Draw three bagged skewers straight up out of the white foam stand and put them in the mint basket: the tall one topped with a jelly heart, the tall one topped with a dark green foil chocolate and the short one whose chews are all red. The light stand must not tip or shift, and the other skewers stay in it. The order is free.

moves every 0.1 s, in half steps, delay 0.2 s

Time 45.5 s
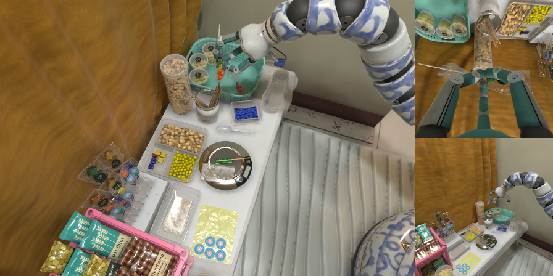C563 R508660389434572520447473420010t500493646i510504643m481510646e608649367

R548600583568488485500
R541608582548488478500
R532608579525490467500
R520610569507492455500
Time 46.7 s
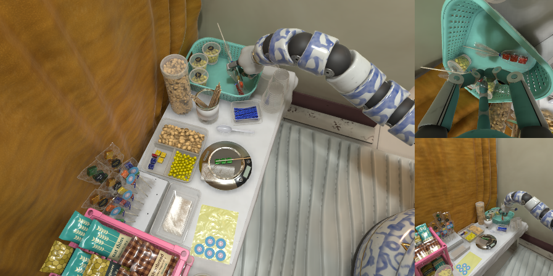C563 R519706418468585541470532410010t500493646i509504644m481510646e598662359

hold
hold
R500500500i498499499m506496498
R500500500
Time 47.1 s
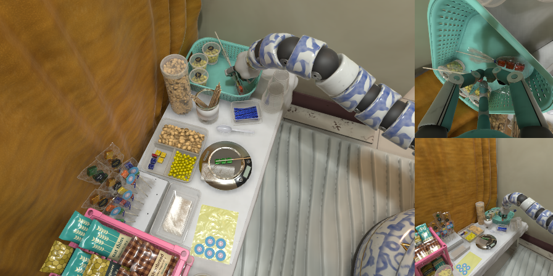C563 R519710418473587540472533410010t500493646i510504643m481510646e594662357

hold
Rt500502499i499499500m504497499
Rt500501500i500500499m501499500
Rt500498500i502501500m499501500
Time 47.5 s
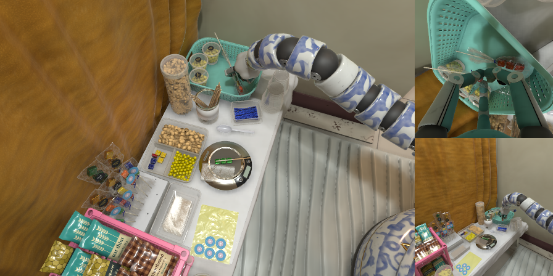C563 R519710418473587541472533410010t500493646i509504643m481511646e595662357

Rt500496500i504502500m497502499
Rt500488499i508505501m493504499
Rt500483500i511508502m491505499
Ri508507503m495503500
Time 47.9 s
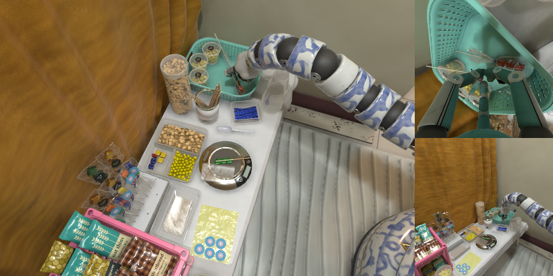C563 R519710418473587541472533410015t500490646i512505643m479512646e595662357

Rt500493501m501500501
Ri502502502m506497501
hold
R500498500
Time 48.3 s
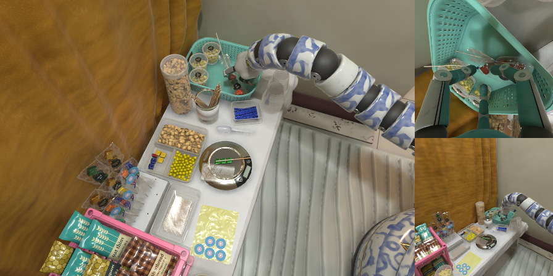C563 R519710418473587541472533410037t500475646i521512646m473515646e595662357

hold
hold
hold
R500490500
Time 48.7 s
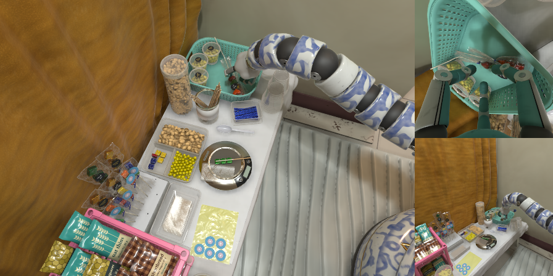C563 R519710418473587541472533410034t500475647i522512646m478512647e595662357

R500478500
R500456498
R501436496499500502500
R501420489500504516500e535476516
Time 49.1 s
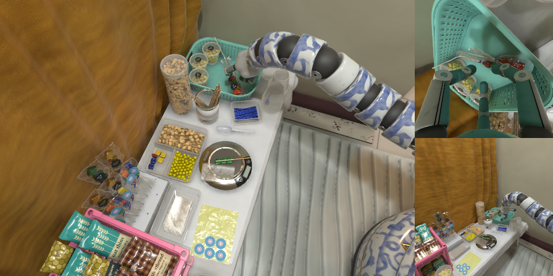C563 R519707418473587541472533410034t500475647i522512646m478512647e594660358

R503414481499508535500t500495500i504502500m496502500e575482528
R500416469500510549500i505503500m496503500
R497416462500512558500
R489424447496512559500t500498500i502501500
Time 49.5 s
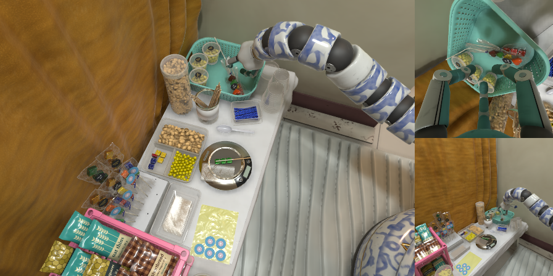C563 R519693416461582542464528411040t500472647i524514646m476514647e603657361

R477422432494512557500
R458420414483512548500
R435416399470516534500
R418424389455518526500
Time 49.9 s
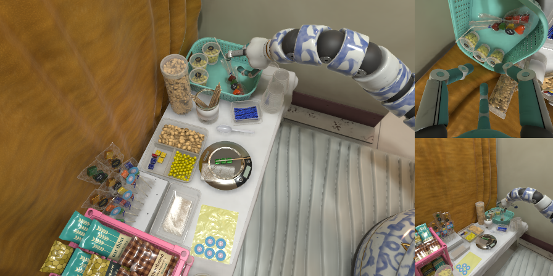C563 R515680406442568544451513414044t500470647i526515646m474515647e615661364

R406432381443522520500
R402442380436524518500
R402448382432524517500
R406452390430524516500
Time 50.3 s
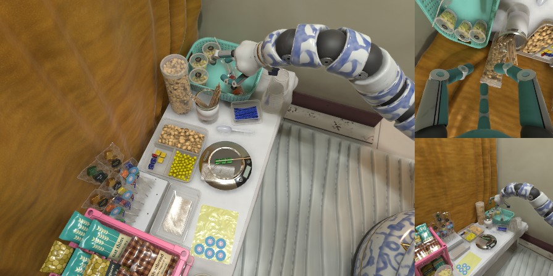C563 R501668387437571531441482421044t500470647i526515646m474515647e601654357

R409458393430524516500
R412456394430526518500e435454463
R414460398430526518500e442462467
R414458398430526518500e450466467
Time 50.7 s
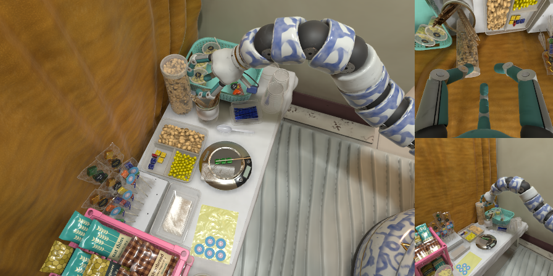C563 R486661369434574512434450444044t500470647i526515646m474515647e587646350

R416460397430526518500
R414462398430526518500
R411456392433526519500
R406456388433524519500
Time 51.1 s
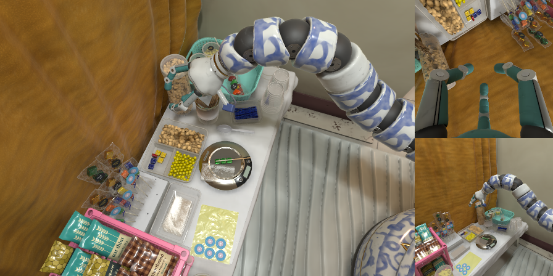C563 R472655352427568494434428478044t500470647i526515646m474515647e579641344

R402458382434524517500
R402460382442522517500
R407468392452518514500
R414484406466514511500
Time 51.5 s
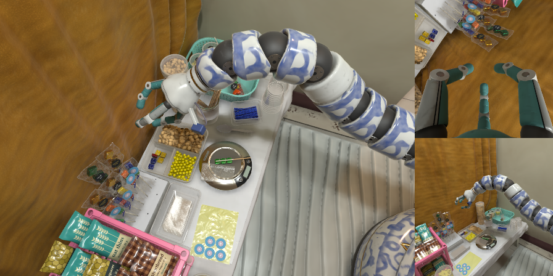C563 R456647333420557481440421515044t500470647i526515646m474515647e570638334

R423502424479508507500e463478433
R434528442
R441540455497502503500
R453546470
